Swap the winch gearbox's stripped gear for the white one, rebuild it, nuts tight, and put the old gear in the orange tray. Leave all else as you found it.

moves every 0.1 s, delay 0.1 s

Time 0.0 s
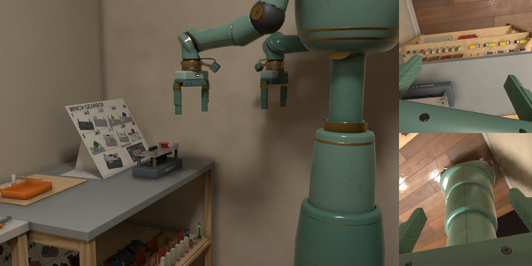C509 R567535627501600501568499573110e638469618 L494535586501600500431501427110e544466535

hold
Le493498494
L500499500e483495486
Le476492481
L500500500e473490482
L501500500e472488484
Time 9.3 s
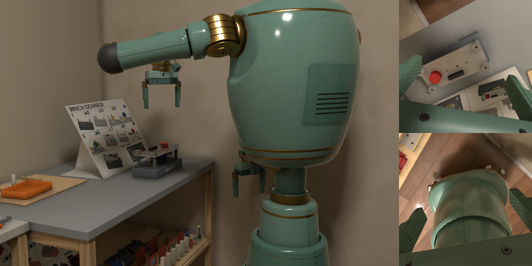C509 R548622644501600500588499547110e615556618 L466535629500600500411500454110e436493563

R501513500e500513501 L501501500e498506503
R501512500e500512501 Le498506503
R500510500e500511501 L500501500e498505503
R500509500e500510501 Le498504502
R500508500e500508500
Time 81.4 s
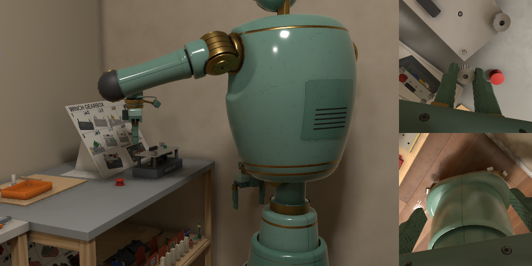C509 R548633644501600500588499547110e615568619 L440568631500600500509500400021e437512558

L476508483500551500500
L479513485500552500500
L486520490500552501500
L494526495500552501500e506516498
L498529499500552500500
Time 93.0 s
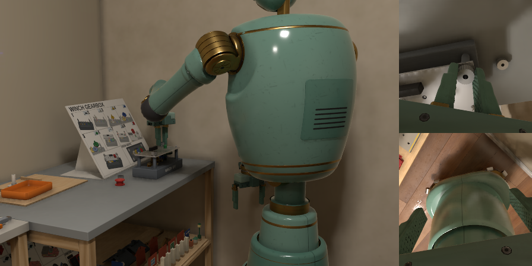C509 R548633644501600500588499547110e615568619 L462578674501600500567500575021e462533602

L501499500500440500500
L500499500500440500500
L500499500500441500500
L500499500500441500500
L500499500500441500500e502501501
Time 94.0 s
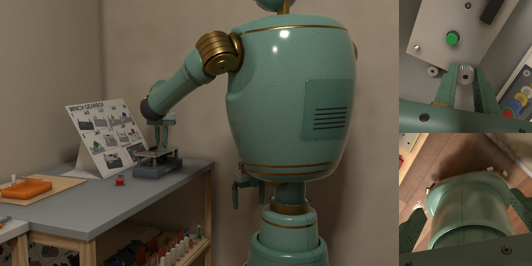C509 R548633644501600500588499547110e615567619 L462577674500600500400500506021e462532602

L500499500500440500500
L500499500500440500500
L501499500500441500500e501501500
L501499500500441500500
L501499500500441500500
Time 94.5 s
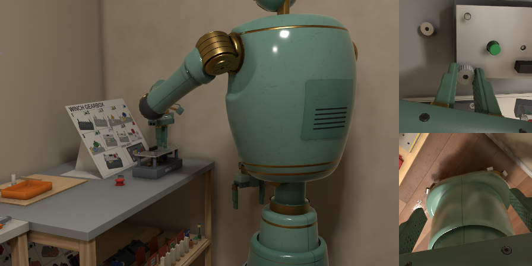C509 R548633644501600500588499547110e615568619 L462577674500600500451500413021e461532602

L501499500500441500500
L501499500500444500500
L501499500500465500500
L501499500500488500500
hold
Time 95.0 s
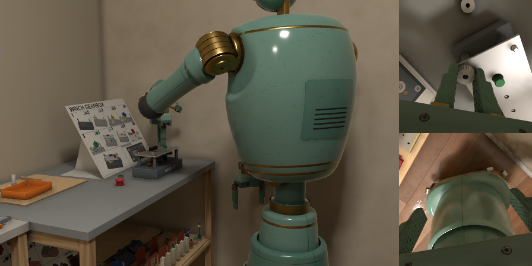C509 R548633644501600500588499547110e615568619 L462577674500600500544500410021e460531602

hold
L501499500500500500513
hold
hold
hold
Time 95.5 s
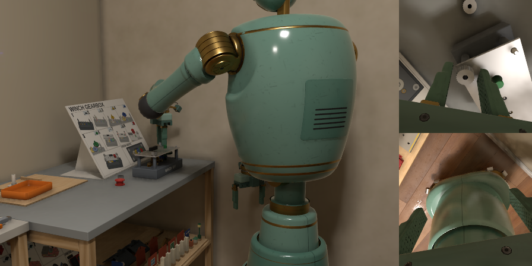C509 R548633644501600500588499547110e615568619 L462577674500600500545500411034e460531602

L499500499500513500500
L500500499500537500500
L500499500500554500500e503504500
L500499500500559500500
L500500500500559500500
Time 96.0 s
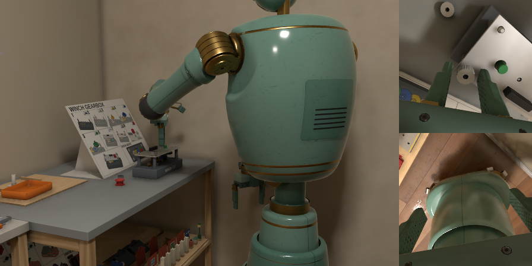C509 R548633644501600500588499547110e615568619 L462577674500600500488500401034e461531602

L500499500500559500500
L500500499500560500500
L500500499500560500500
L500499500500559500500
L500499500500559500500
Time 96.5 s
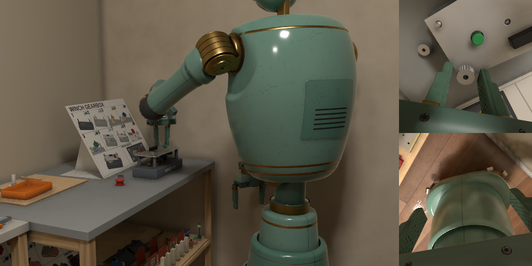C509 R548633644501600500588499547110e615568619 L462577674500600500405500467034e461532601

L500499500500559500500e504503500
L500500500500560500500
L501500500500560500500
L501500499500559501500
L500500499500559501500
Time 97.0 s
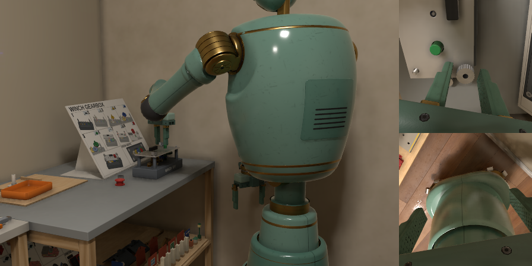C509 R548633644501600500588499547110e615567619 L462577674500600500430501571034e462532602

L500500500500559500500
L500499500500559500500
L500499500500559500500
L500500500500560500500e503503500
L501500500500560500500
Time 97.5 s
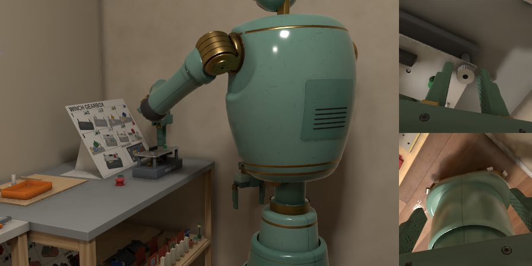C509 R548633644501600500588499547110e615567619 L462577674500600500533500594034e462532602

L501500499500559500500
L500499499500559500500
L500499500500546500466
L500499500500522500500
hold
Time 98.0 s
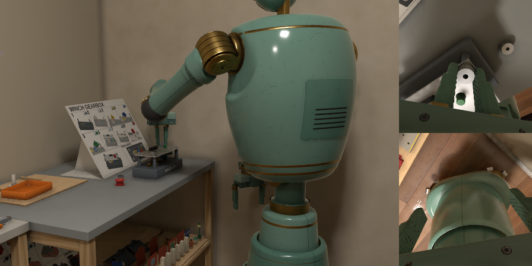C509 R548633644501600500588499547110e615567619 L462577674500600499596500526021e462533602

hold
L500499500501486500500
L500499500501463500500
L500499500500447500500e501501500
L500499500500441500500
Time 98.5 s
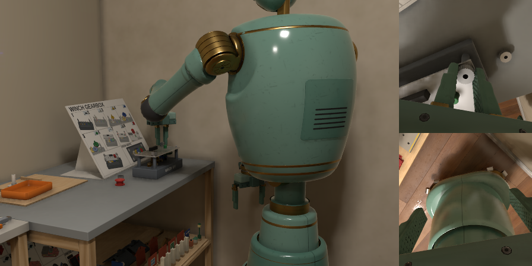C509 R548633644501600500588499547110e615567619 L462577674500600500582500558021e462533602

L500499500500440500500
L500499500500441500500
L500499500500441500500
L500499500500441500500e501501500
L500499500500440500500
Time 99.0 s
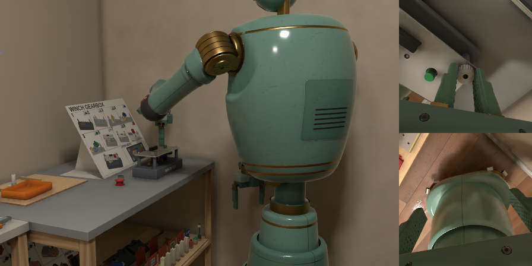C509 R548633644501600500588499547110e615568619 L462577674500600500484500599021e462532602

L500499500500440500500
L500499500500441500500
L500499500500441500500
L500499500500440500500
L500499500500440500500e501501500
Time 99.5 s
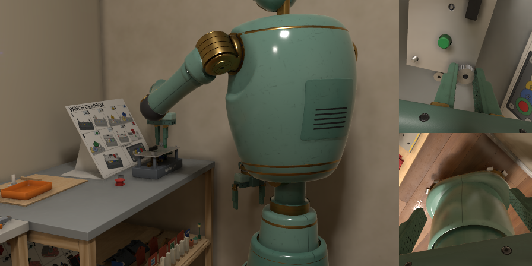C509 R548633644501600500588499547110e615568619 L462577674500600500404500528021e461532602

L500499500500441500500
L500499500500441500500
L500499500500440500500
L500499500500441500500
L500499500500441500500
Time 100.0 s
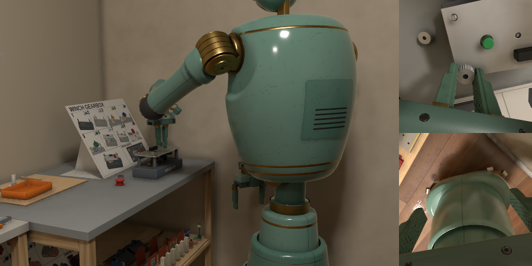C509 R548633644501600500588499547110e615568619 L462577674500600500442500419021e461531602

L501499500500440500500
L501499500500440500500e501500500
L501499500500441500500
L501499500500455500500
L501499500500478500500
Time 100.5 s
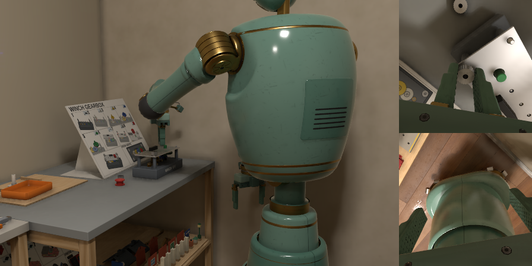C509 R548633644501600500588499547110e615567619 L462577674500600500535500406021e461531601

hold
hold
L501499500500500500513
hold
hold
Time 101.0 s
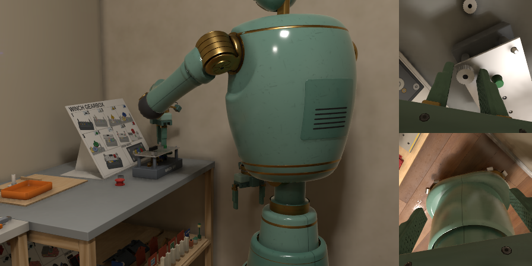C509 R548633644501600500588499547110e615567619 L462577674500600500545500411034e460531601

hold
L499500499500504500500
L500500499500525500500
L500500500500547500500
L500500500500557500500
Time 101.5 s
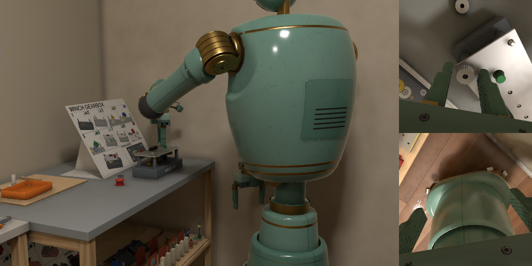C509 R548633644501600500588499547110e615567619 L462577674500600500511500401034e460531602

L500499500500559500500e503503501
L501499499500560500500
L501500500500560500500
L500500500500559501500
L500499500500559501500
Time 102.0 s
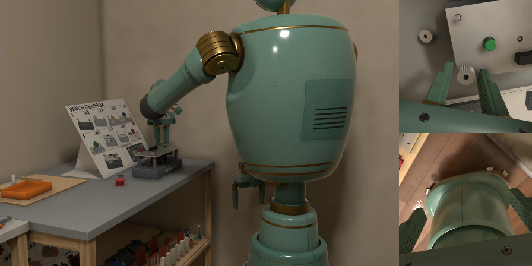C509 R548633644501600500588499547110e615567619 L462577674500600500421500438034e461532602

L500499499500559500500
L500500499500560500500
L500500500500560500500e503503501
L500500500500559500500
L500500500500559500500
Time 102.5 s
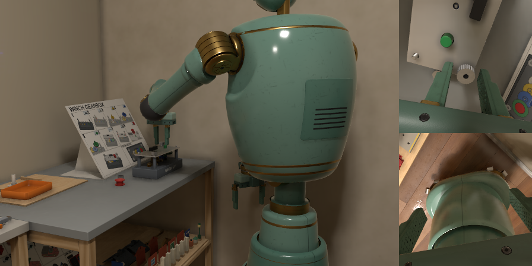C509 R548633644501600500588499547110e615567619 L462577674500600500410500544034e462532602

L500499500500559500500
L501499500500559500500
L501500499500559501500
L500500499501560501500e502504499
L500499500500560500500
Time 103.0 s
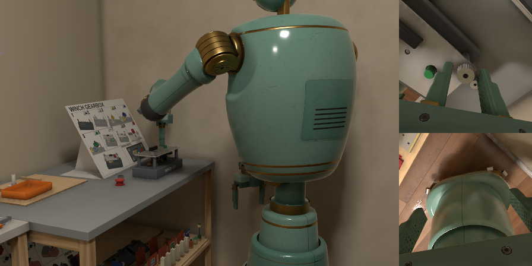C509 R548633644501600500588499547110e615568619 L462577674500600500500500600034e462532602

L500499500500559500500
L500499500500559500500
L500500499500559500500
L501500500500555500466
L501500500500535500500
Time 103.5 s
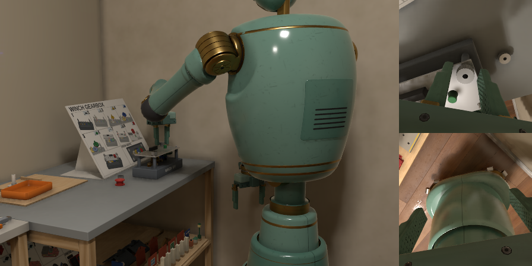C509 R548633644501600500588499547110e615568619 L462577674500600500593500536032e462533602

hold
hold
L501499500500496500500
L501499500500475500500e502502500
L501499500501453500500
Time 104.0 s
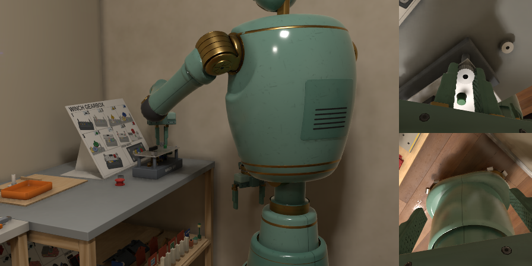C509 R548633644501600500588499547110e615568619 L462577674500600499595500532021e462533602

L501499500501443500500
L501499500500440500500
L501499500500440499500
L501499500500441500500
L501499500500441500500e501501500
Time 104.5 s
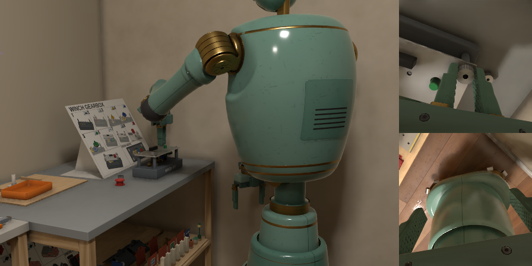C509 R548633644501600500588499547110e615568619 L462577674500600500517500599021e462533602

L501499500500440500500
L501499500500440500500
L501499500501441500500
L501499500501441500500
L501499500500441500500
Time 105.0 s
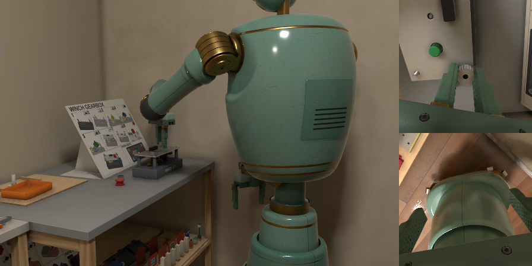C509 R548633644501600500588499547110e615568619 L462577674500600500419500558021e462532602

L501499500500441500500e502501500
L501499500501440500500
L501499500501440500500
L501499500500441500500
L501499500500441500500
